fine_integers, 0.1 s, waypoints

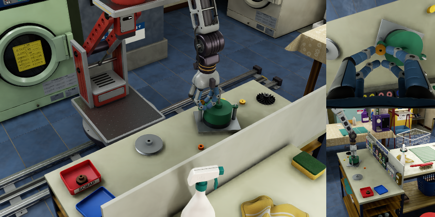R 767 -34 112, 0 1 -100, 19 98 1, 21, tips 18 -18 146, 18 19 146, -18 9 144, -18 -8 144. Base. Camera 1548 -766 911, -65 45 -61, 57 82 0
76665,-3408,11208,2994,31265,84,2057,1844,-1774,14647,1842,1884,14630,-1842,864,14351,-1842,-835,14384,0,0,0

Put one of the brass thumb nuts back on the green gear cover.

76222,-3343,10608,3017,31235,61,624,1844,-1085,14409,1842,926,14320,-1842,834,14337,-1842,-884,14349,7,-31,-1
